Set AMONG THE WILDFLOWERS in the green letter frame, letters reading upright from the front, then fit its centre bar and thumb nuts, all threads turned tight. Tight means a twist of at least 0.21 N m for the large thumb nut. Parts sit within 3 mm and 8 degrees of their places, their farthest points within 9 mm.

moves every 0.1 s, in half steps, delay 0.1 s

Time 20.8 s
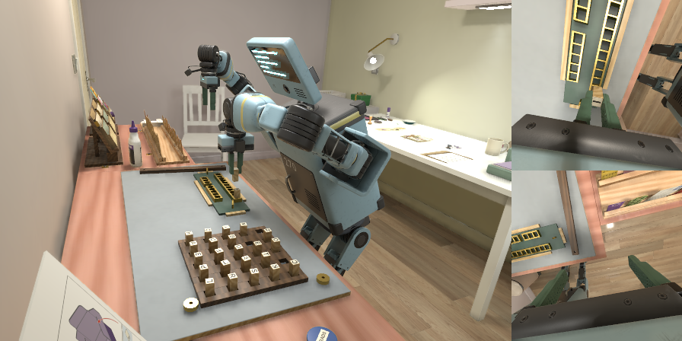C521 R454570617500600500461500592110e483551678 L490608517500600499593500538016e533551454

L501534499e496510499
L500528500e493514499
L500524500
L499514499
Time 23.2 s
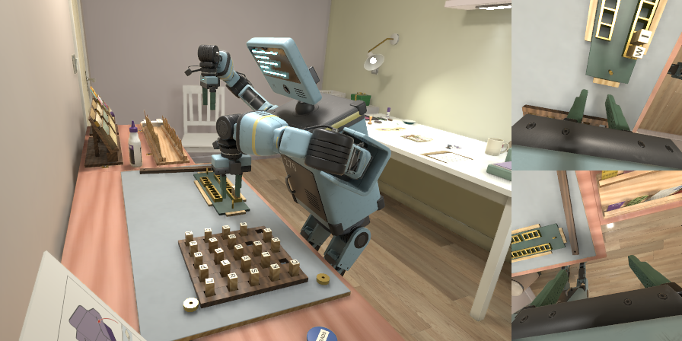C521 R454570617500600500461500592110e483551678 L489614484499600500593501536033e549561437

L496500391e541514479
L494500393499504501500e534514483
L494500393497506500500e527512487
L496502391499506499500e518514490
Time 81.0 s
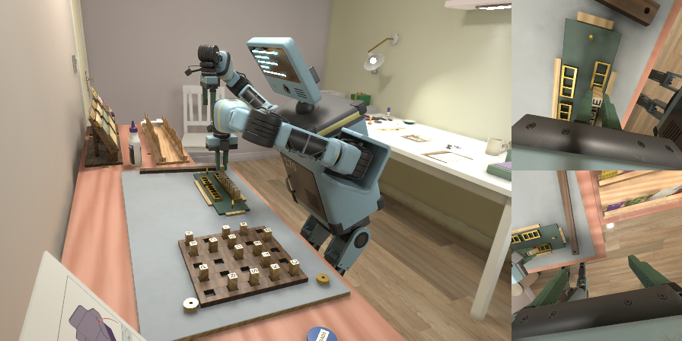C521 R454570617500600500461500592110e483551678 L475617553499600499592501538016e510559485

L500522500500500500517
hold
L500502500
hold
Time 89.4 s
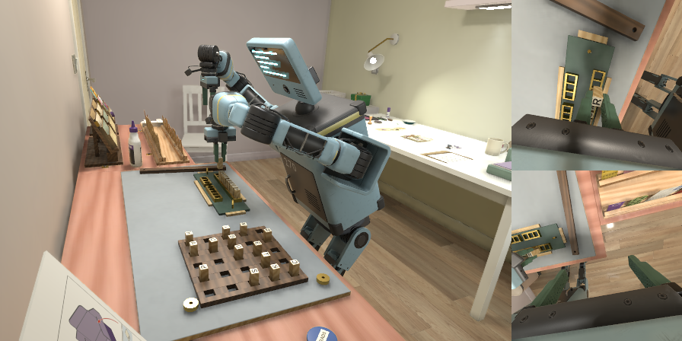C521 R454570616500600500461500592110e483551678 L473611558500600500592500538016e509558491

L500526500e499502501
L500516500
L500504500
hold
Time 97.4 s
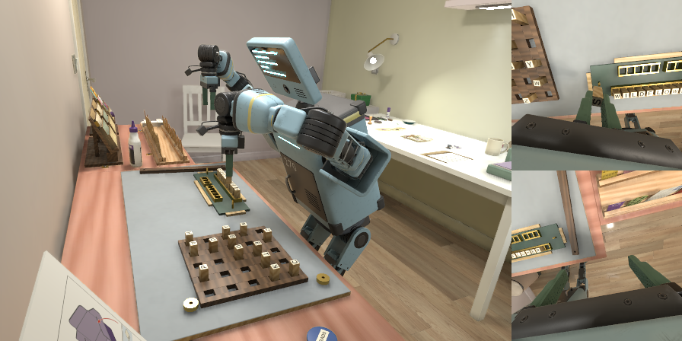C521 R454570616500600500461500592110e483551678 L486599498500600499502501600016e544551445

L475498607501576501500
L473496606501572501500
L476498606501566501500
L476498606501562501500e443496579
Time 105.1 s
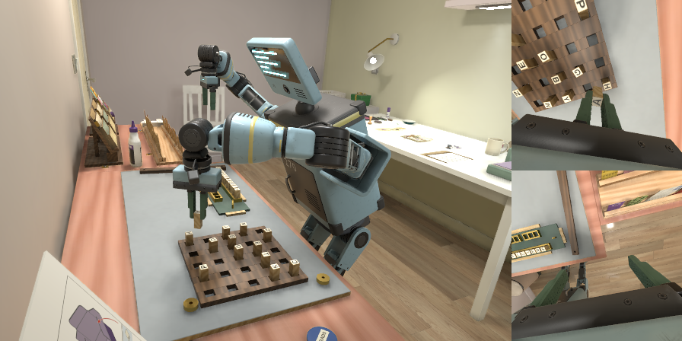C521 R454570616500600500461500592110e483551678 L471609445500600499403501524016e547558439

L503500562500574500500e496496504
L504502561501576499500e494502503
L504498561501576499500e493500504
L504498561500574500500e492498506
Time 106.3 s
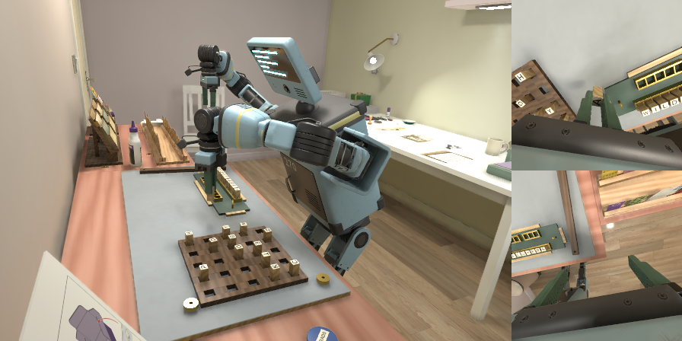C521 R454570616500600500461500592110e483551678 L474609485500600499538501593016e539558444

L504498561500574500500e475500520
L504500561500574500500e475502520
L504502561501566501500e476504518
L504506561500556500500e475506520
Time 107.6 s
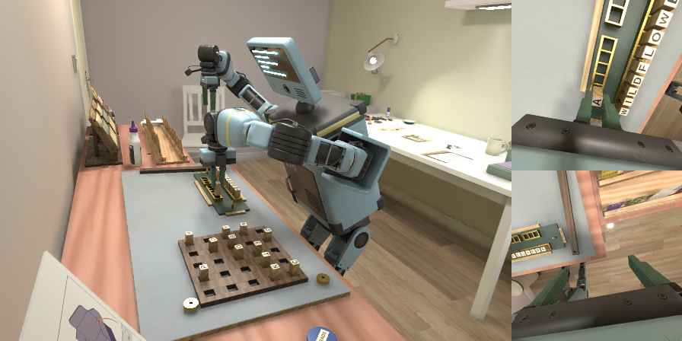C521 R454570616500600500461500592110e483551678 L476617511499600499593501538016e527561454

L500520497
L501520499
L500514500
L500514500
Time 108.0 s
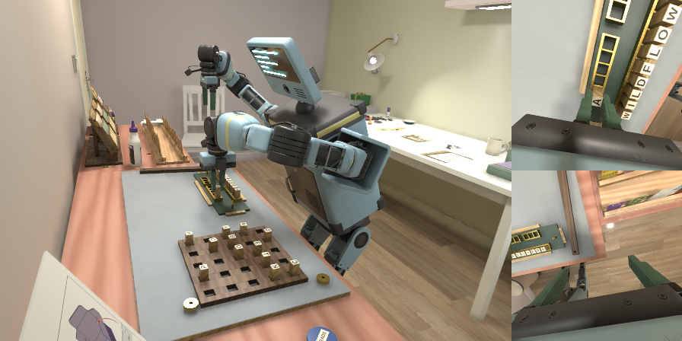C521 R454570616500600500461500592110e483551678 L476620511499600499592501538016e526562454

L500514500500500500517
hold
hold
hold
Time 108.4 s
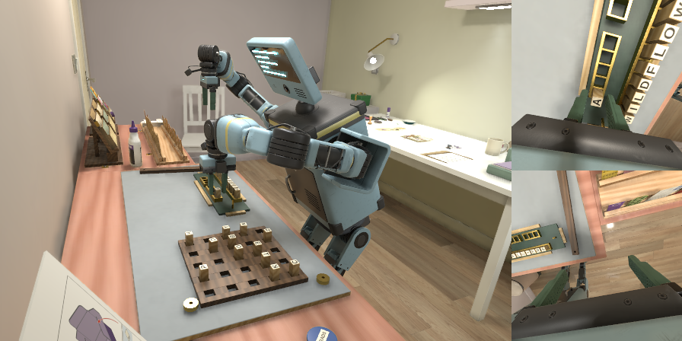C521 R454570616500600500461500592110e483551678 L476622511499600499592501538033e526563454

L500496500
L500480500
L501462496
L508462483500494500500
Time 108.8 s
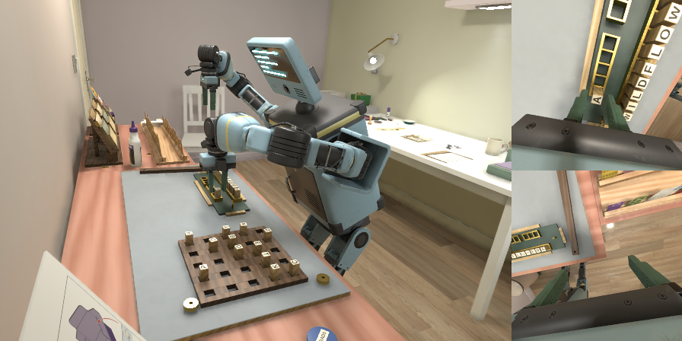C521 R454570616500600500461500592110e483551678 L476619511499600499592501538033e526563454

L514474469500482500500
L517486460501462499500
L518494456501444499500e537484475
L518498456500432500500e537482477
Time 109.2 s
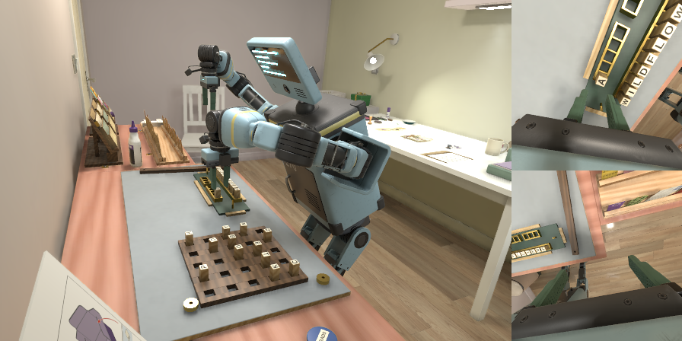C521 R454570616500600500461500592110e483551678 L479614504500600500583500556033e531560450

L520498458500428500500e535492476
L520500458500426500500e535496476
L520502458500424500500
L517502458500424500500
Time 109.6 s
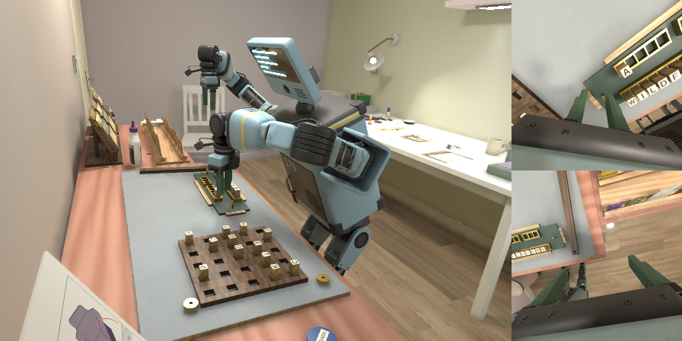C521 R454570616500600500461500592110e483551678 L484614495499600500541500591033e540558444

L518502456499424499500
L520500458499424499500
L520500458500424500500e537494483
L518502456500424500500e538492484
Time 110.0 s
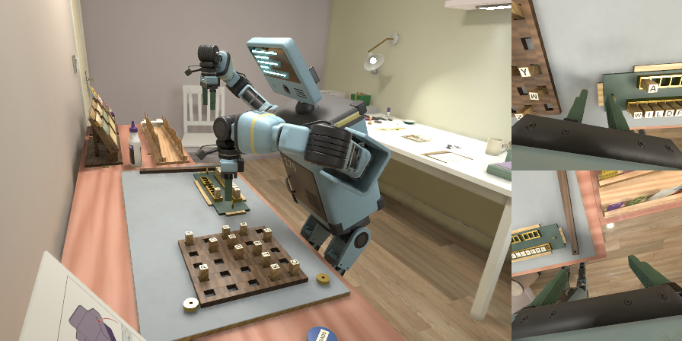C521 R454570616500600500461500592110e483551678 L488614485500600500484500599033e547557440

L518500456500424500500
L520502458500424500500
L518500459500426500500
L518502456500426500500
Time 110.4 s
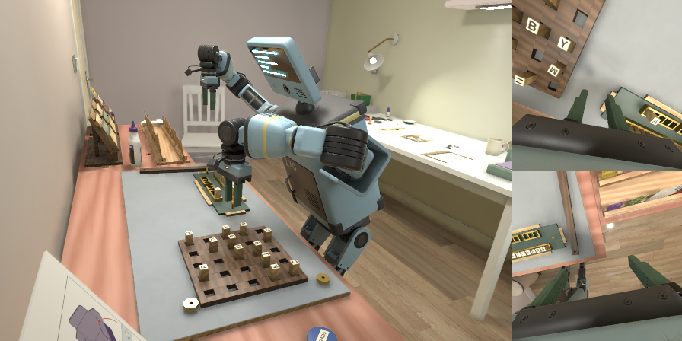C521 R454570616500600500461500592110e483551678 L492615476499600500433500574033e556557436

L518502456500424500500e535496490
L520502458499424499500
L520502458500424500500
L520506458500428500500
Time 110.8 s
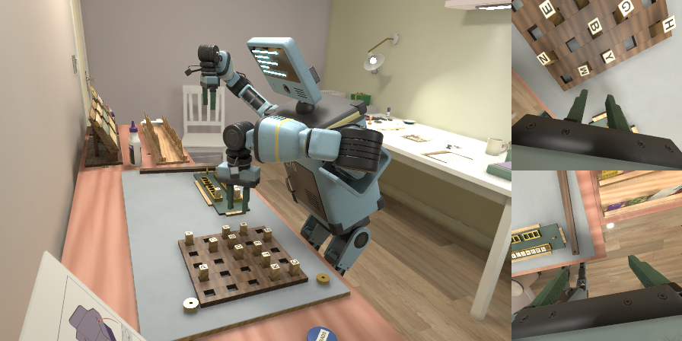C521 R454570616500600500461500592110e483551678 L496615467500600499403500526033e564557433

L518506459500434500500
L516510465499450499500e523526486
L513514470499468499500e518526487
L507510482500484500500
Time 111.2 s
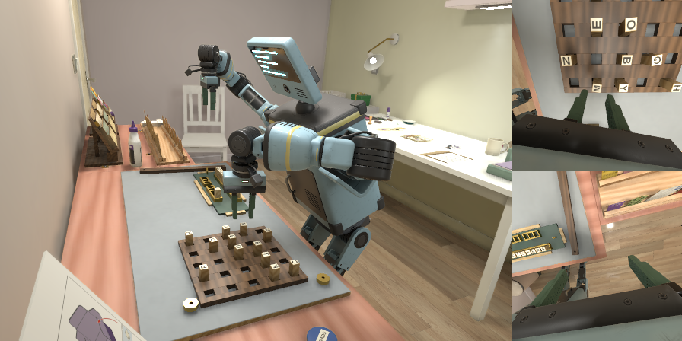C521 R454570616500600500461500592110e483551678 L500617458500600499402499482033e570561430

hold
hold
hold
L500516500
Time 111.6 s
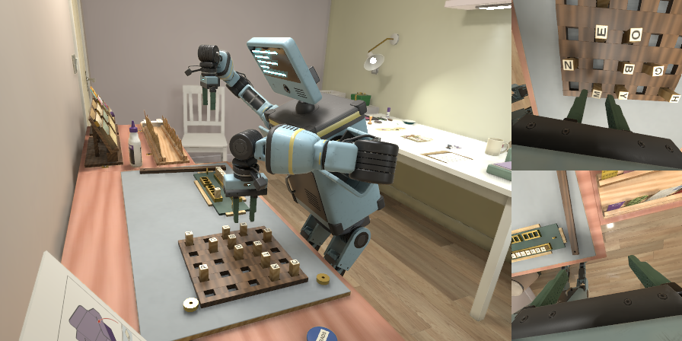C521 R454570617500600500461500592110e483551678 L500618457499600499402499478033e572562429

L500532500
L500534500
L500524500500500500467
L500514500
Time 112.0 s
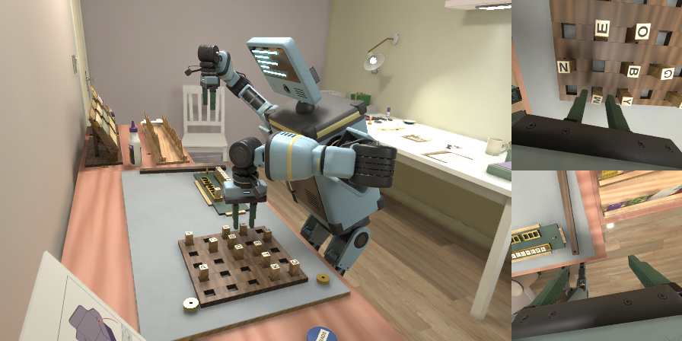C521 R454570616500600500461500592110e483551678 L500624457500600499402499478033e572564429

hold
hold
L500496500
L500480500
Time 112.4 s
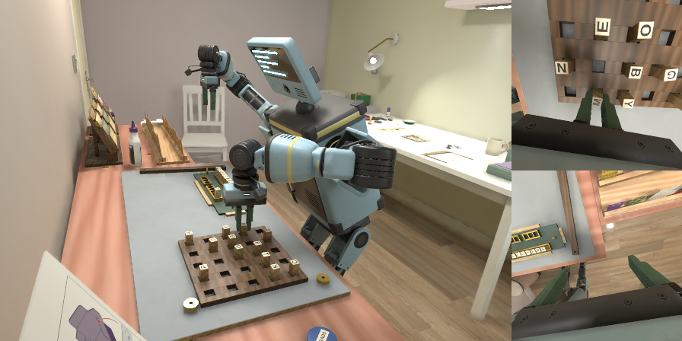C521 R454570617500600500461500592110e483551678 L500625457499600499402499478016e571565429

L499460501500502500500
L499444504500510500500
L499436507500522500500
L493434513500542500500e492472511
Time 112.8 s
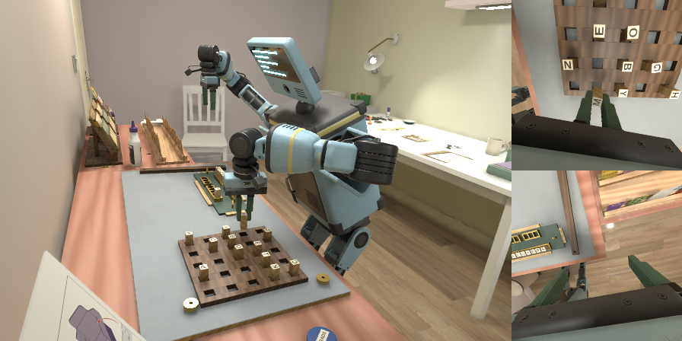C521 R454570616500600500461500592110e483551678 L500615457499600499401499483016e572563429

L489438523501558499500e483470514
L484448535500570500500e473474516
L479460547500576500500e463478517
L476476555500576500500e458484517
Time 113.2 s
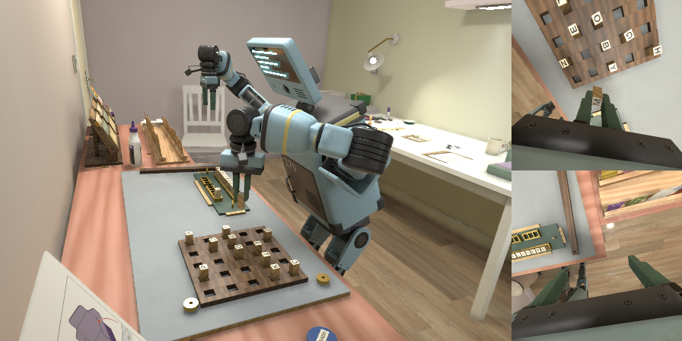C521 R454570616500600500461500592110e483551678 L498604462499600500402500522016e568557432

L473490561500576500500e453488518
L472496562500578500500e452492520
L472496562500578500500e451494521
L473496561501576499500e448496524
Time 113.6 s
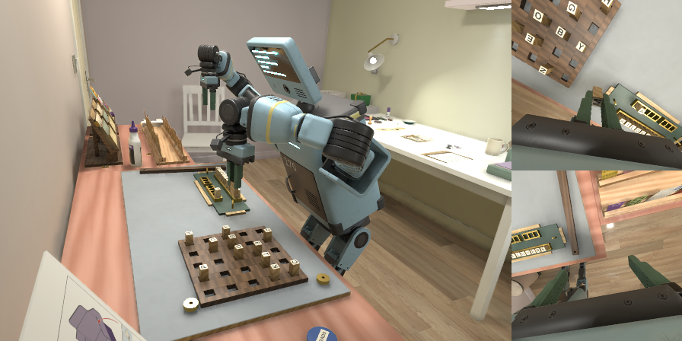C521 R454570616500600500461500592110e483551678 L492600476500600499436501577016e558554436

L472494562501576501500e452494525
L472498562501576501500e451498527
L473496561500576500500e451498530
L473496561500576500500
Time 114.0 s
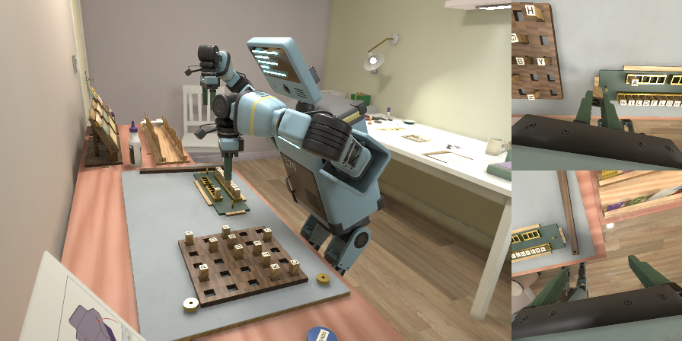C521 R454570616500600500461500592110e483551678 L486599490500600500489500599016e547553442

L475496562500576500500
L475496562501578501500
L472498562501578501500
L472504559500576500500e453504541
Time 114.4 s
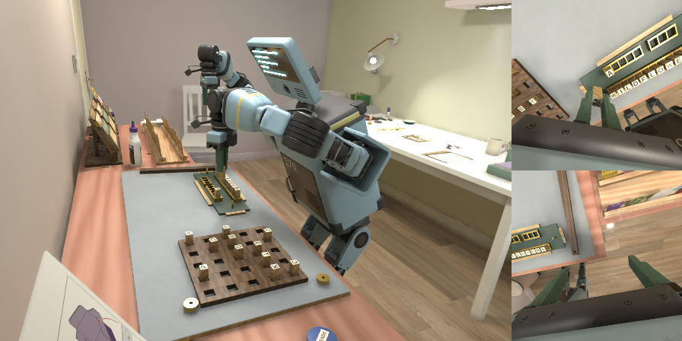C521 R454570616500600500461500592110e483551678 L480598503500600500546500589016e535553450

L473510558500574500500
L479528550500570500500
L484544535501562501500
L492550517501542501500
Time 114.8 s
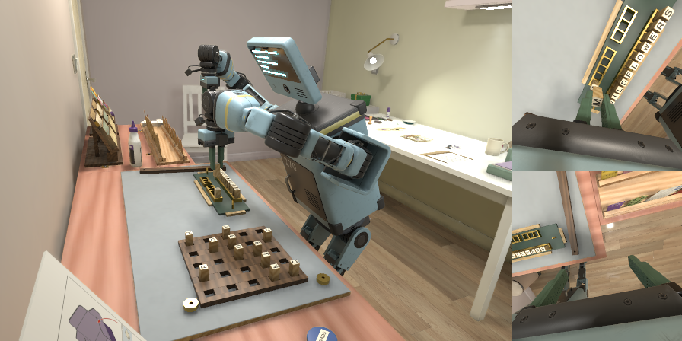C521 R454570617500600500461500592110e483551678 L474602515500600499585500552016e526556458

L499548504500522500500
L500542500500508500500
L500534500
L500532500
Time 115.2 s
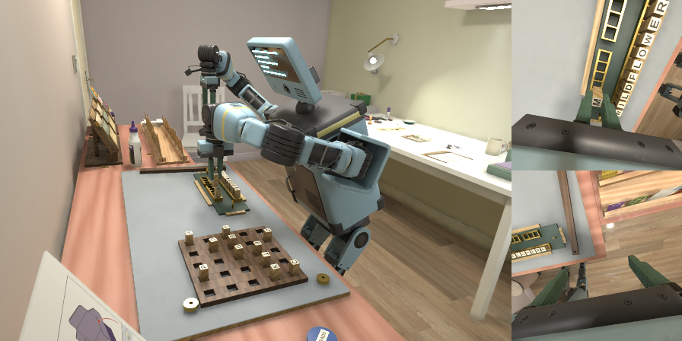C521 R454570616500600500461500592110e483551678 L474612516500600499592500538016e523562458

L500528500
L501516499500500500500
hold
L500500500
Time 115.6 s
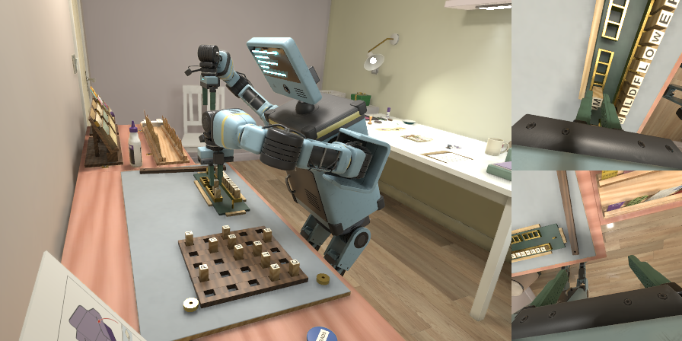C521 R454570616500600500461500592110e483551678 L474617516500600499592500538016e522565457

hold
L500502500
L500512500
L500522500
L500524500e500506497
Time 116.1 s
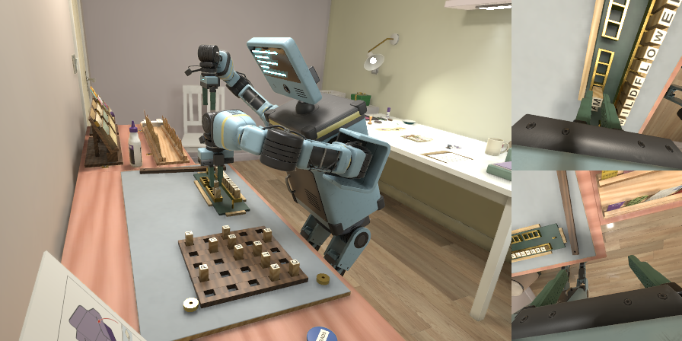C521 R454570616500600500461500592110e483551678 L474619517500600499592501538016e522566457

L500520500500500500517e500500500
L500512500e500500500
Le501500499
hold
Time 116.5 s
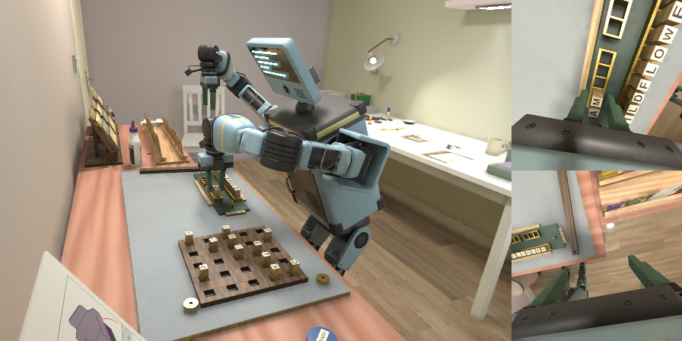C521 R454570616500600500461500592110e483551678 L474622517500600499592501538033e522566457

L500496500
L501480499
L501462493
L510460462
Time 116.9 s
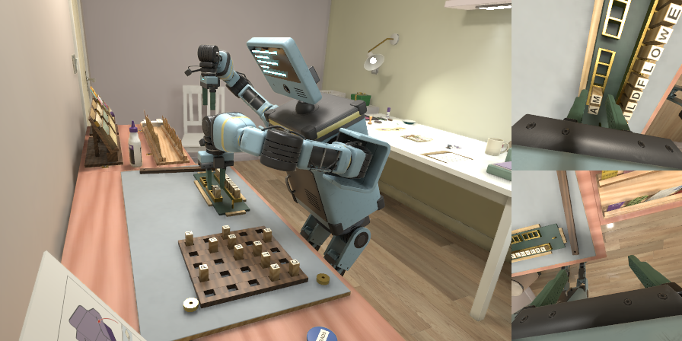C521 R454570616500600500461500592110e483551678 L474619516500600499592501538033e522566457

L520470429
L525484409
L527496402
L528502401500498500500
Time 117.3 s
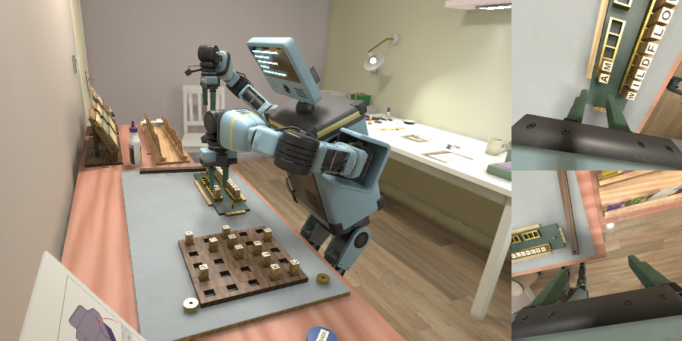C521 R454570616500600500461500592110e483551678 L478614500499600499592501538033e531564449

L527502402500496500500e566510448
L528502401499496499500e566508456
L528502401499496499500e565512460
L527502402500496500500e565514466
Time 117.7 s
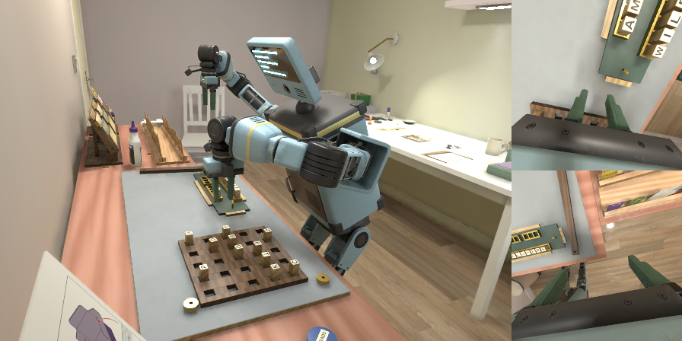C521 R454570617500600500461500592110e483551678 L484614479500600499591500540033e545567437

L525502401500496500500
L528502401499496499500
L528502401499496499500
L527502402500496500500
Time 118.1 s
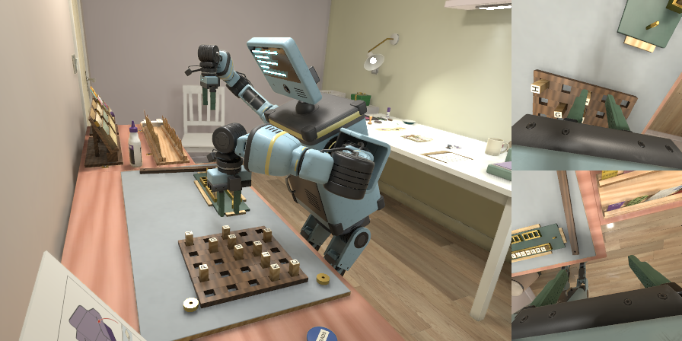C521 R454570616500600500461500592110e483551678 L490615457500600499590500543033e559571430

L525502404499496501500
L525506407e542506489
L525508412500498500500
L518510434
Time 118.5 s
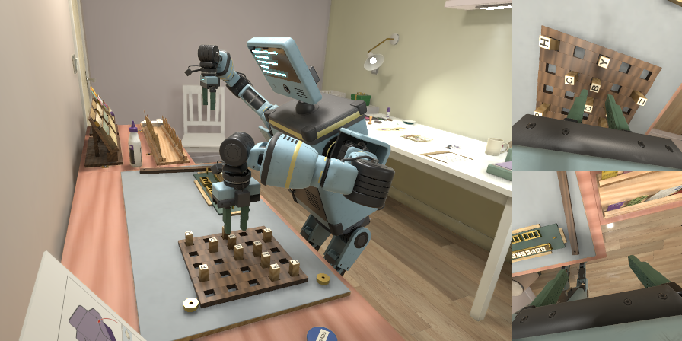C521 R454570616500600500461500592110e483551678 L496616436500600499589500545033e570574427

L513514459
L504510482
hold
hold
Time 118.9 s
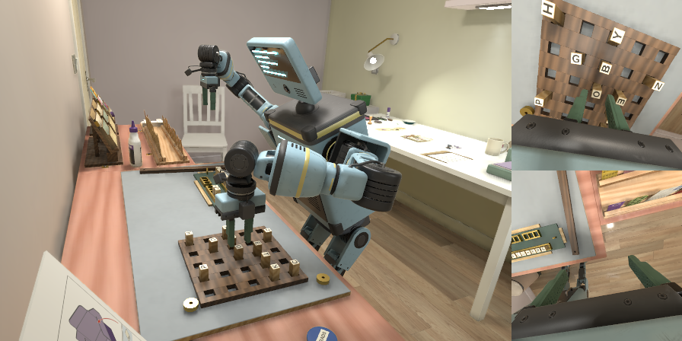C521 R454570616500600500461500592110e483551678 L498618428500600500589500546033e574576426

hold
L500516500
L501530499
L501532499
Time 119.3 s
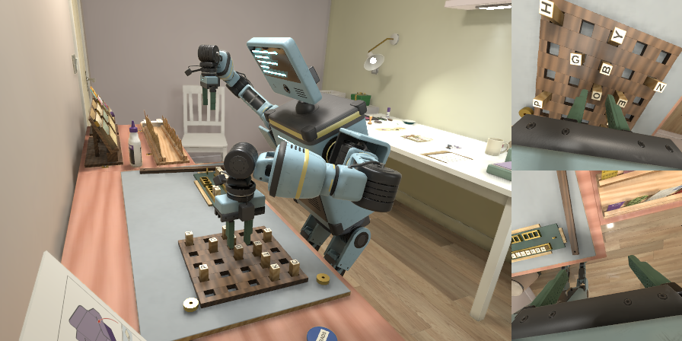C521 R454570617500600500461500592110e483551678 L498619429500600499589500546033e574576426

L500524500
L500514500
L500504500
hold
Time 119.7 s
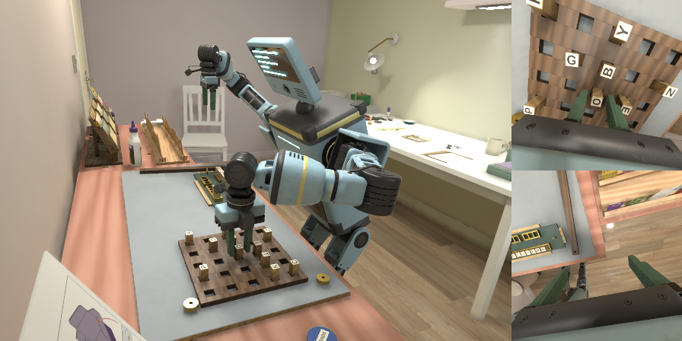C521 R454570616500600500461500592110e483551678 L498624428500600500589500546033e574578426

L500500500499500499467
hold
hold
hold
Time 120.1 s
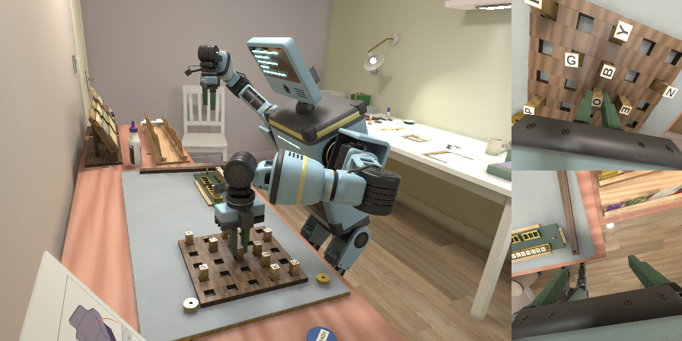C521 R454570616500600500461500592110e483551678 L498624428501600499589500546017e574578426

L500496500
L500480500
L499460501
L497434506
